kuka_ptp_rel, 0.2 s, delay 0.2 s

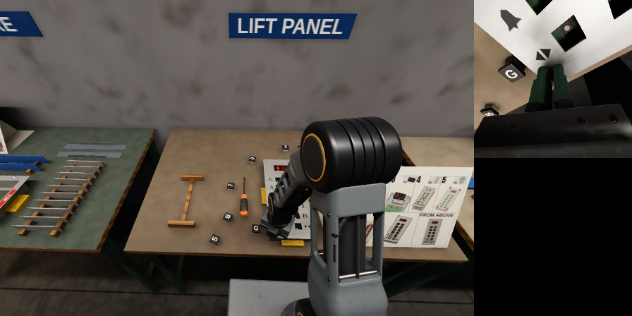R joints -10 27 139 1 14 36, 348 54 52, 0 1 -100, -45 -89 -1, 7. Torso joints 579. Base. Camera 21 169 758, 70 3 -72, 4 -100 0

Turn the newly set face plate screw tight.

PTP_REL {A1 0.01, A2 -0.02, A3 -0.02, A4 -0.75, A5 -0.12, A6 15.85}
GRIP(0.0)
